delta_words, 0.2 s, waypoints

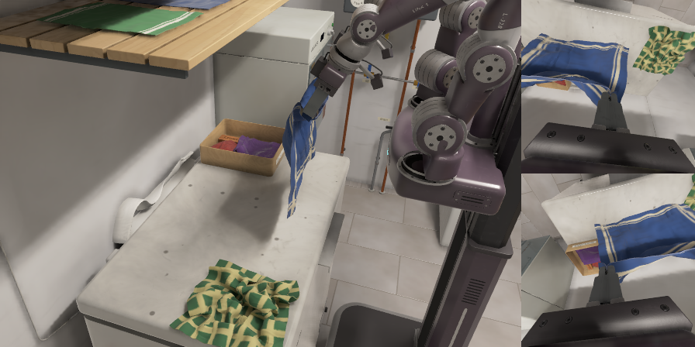R 208 412 1137, -40 90 15, -34 1 -94, 3. L 125 411 912, -41 90 15, -34 0 -94, 2. Base. Camera 812, 1 54 84, 100 -2 0

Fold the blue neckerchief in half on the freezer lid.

R right 0 tipaway 0 close 1 L right 0 tipaway 0 close 2 B500500500
